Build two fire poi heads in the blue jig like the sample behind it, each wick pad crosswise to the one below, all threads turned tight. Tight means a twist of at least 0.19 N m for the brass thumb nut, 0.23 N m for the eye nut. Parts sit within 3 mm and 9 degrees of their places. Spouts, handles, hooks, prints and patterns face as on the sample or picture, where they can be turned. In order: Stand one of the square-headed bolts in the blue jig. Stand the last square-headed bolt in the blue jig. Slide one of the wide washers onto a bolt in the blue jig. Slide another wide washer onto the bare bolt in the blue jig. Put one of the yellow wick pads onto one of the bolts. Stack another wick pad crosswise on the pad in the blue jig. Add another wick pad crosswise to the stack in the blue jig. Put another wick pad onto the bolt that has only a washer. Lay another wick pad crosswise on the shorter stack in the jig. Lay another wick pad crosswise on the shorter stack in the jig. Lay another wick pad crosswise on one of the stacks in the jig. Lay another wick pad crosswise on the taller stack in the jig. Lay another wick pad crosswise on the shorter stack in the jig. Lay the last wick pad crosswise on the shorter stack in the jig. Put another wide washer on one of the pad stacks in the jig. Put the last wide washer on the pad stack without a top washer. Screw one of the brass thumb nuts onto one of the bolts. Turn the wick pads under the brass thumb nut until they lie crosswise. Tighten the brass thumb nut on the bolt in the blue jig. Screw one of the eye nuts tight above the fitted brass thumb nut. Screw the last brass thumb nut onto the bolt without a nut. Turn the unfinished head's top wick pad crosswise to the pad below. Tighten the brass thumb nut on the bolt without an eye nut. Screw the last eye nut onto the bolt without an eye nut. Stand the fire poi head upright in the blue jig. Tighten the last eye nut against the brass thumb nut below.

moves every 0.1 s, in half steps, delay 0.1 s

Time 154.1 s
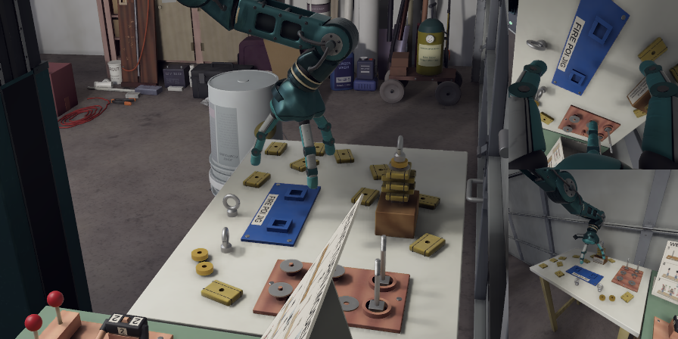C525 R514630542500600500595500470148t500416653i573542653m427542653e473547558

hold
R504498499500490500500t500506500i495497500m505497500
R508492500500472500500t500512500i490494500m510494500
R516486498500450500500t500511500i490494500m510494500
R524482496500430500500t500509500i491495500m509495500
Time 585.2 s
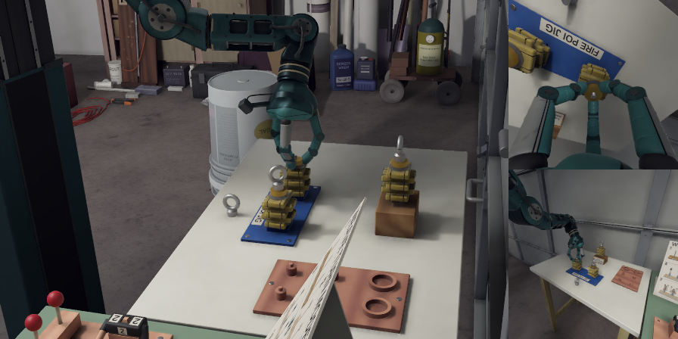C525 R512638565501600500544500590023t500481652i517510652m482511652e453566583

R499500498502612499500
R500500500502612499500i486493493m514491492
R502500499502612499500
R499500498502612499500
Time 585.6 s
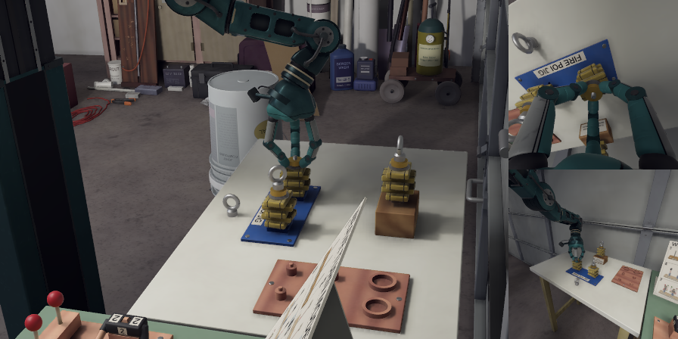C525 R512638565502600500596498529023t500481652i517510652m482510652e467555578

R499500498502612499500
R499500498502612499500
R500500500503612501500
R497500499503612501500
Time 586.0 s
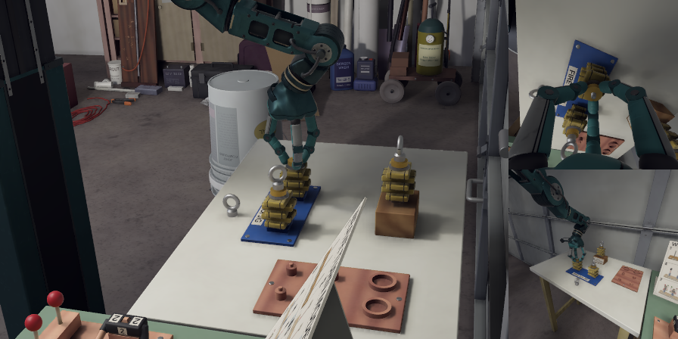C525 R512638564502600499581498441023t500481652i517510652m482510652e467552569

R499500498503612501500
R499500498503612501500
R498500501502612499500
R498500501500612500500
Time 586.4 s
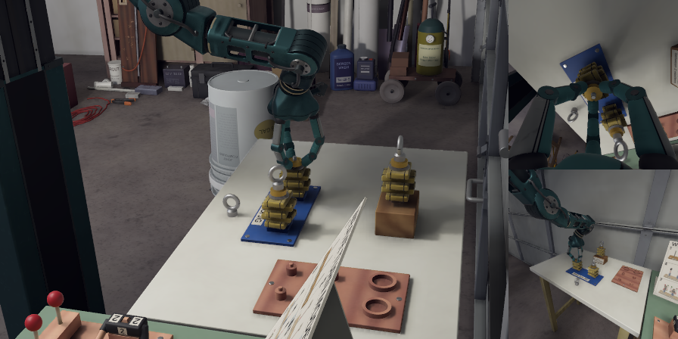C525 R513638564500600500522500403023t500481652i517510652m482510652e458561567

R497500499500612500500
R498500501500612500500
R496500502499612498500
R496500502499612498500
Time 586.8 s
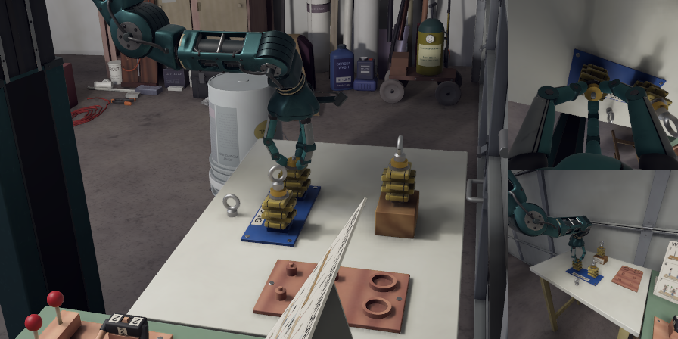C525 R512638564499600500444500417023t500481652i517510652m482510652e443571570

R498500501499612498500
R500500500499608498500
R501500502499592498500
R501500502497570499500
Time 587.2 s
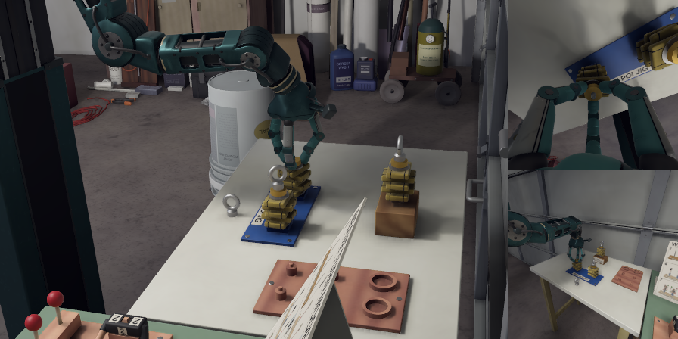C525 R512638564500600501402500481023t500481652i517510652m482510652e432577576

R501500502497538499500
hold
R500500500500502500500
Ri486493493m514491492
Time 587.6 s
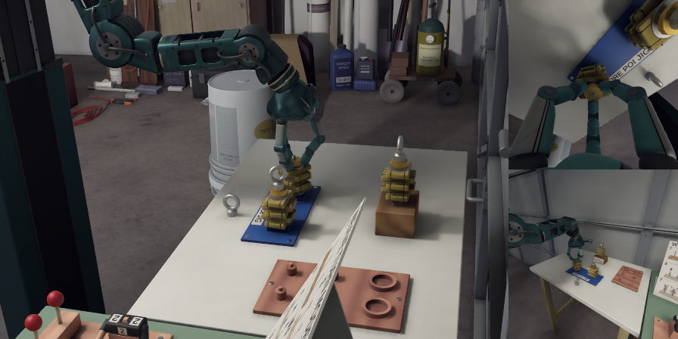C525 R512638564500600500400500505023t500481652i517510652m482510652e430578578

R500500500500494500500i486493493m514491492
R500500500498474501500i486493493m514491492
R500500500500452500500i486493493m514491492
R500500500500442500500i486493493m514491492
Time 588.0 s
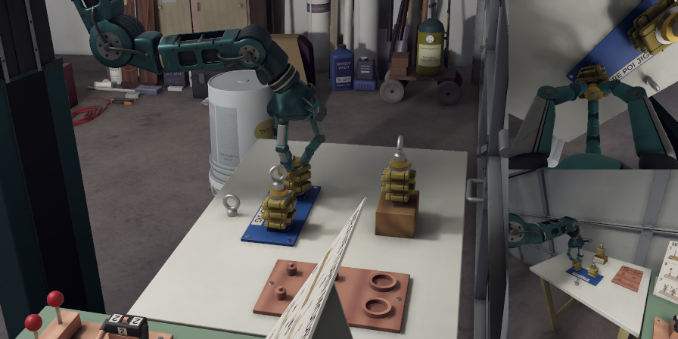C525 R512638564500600500400500493023t500481652i517510652m482510652e430578578

R500500500500446500500i486494493m514491493
R500500500500468500500i486494493m514491493
R500500500502488499500i486494494m514491493
Ri486494494m514491493
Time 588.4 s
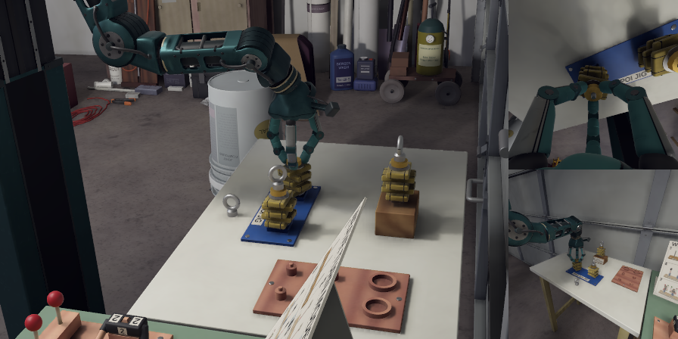C525 R512638564500600500407500463023t500481652i517510652m482510652e432577576

Ri486494493m514490492
Rt500509496i487495494m512491493
R500502500t500507498i490496496m510493495
R499504498t500506498i492497497m509494496
Rt500505498i493498497m507494496
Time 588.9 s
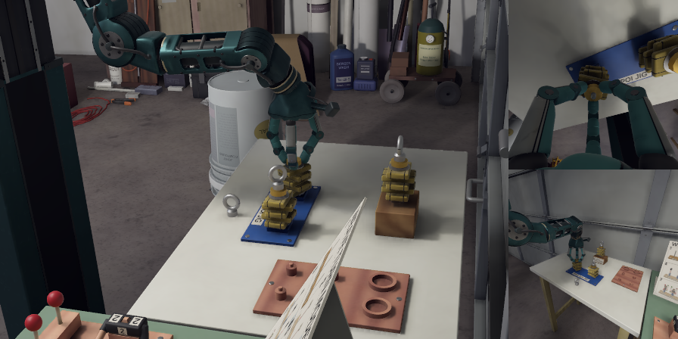C525 R512638564501600500407501463024t500480652i517510652m482510652e432577576

R498504501498496501500i494498498m507495497
R498504501498476501500t500504498i495498498m506495497
R498504501501458502500i495499498m505496497
R499504498501448502500i495499499m505496498
